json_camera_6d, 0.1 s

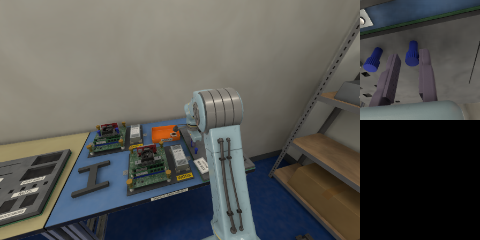R 68 117 739, 0 85 53, -27 -51 82, 26. Camera 528, 0 -85 -53
{"arm": {"position": [0.068, 0.117, 0.739], "rotation": [-0.962, 0.143, -0.234, -0.274, -0.507, 0.817], "gripper": 0.026}}

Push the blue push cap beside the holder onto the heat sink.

{"arm": {"position": [0.068, 0.119, 0.738], "rotation": [-0.962, 0.144, -0.234, -0.274, -0.506, 0.818], "gripper": 0.026}}
